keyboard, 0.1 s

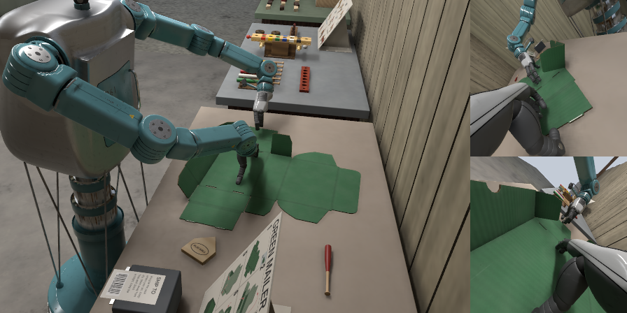R 57 780 1158, 2 100 2, 31 -3 95, 96, tips 15 -37 104, 21 129 107, 4 131 108. L 107 767 1427, -1 99 -12, 12 12 99, 28, tips 16 -17 107, 16 -77 107, 6 -43 74. Base. Camera 777, 1 53 85, 100 -3 0

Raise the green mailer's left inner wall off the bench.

L> a1 f1 s3
